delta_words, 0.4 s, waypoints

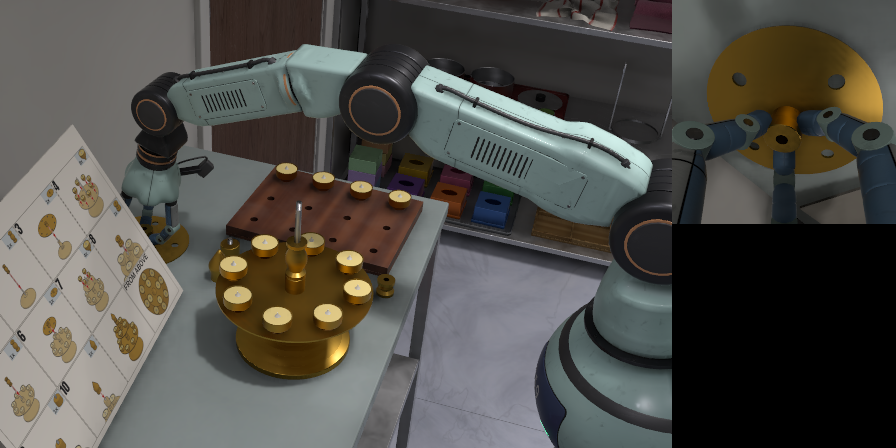R -257 878 1223, -19 98 10, 3 11 -99, 21, tips 0 -19 146, 16 10 146, -15 9 146. Base. Camera 901, 3 57 82, 100 -6 0

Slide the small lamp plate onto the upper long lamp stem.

R right 10 up 35 near 5 tipaway 0 close 15t500515492i481488489m518489489 B500500500
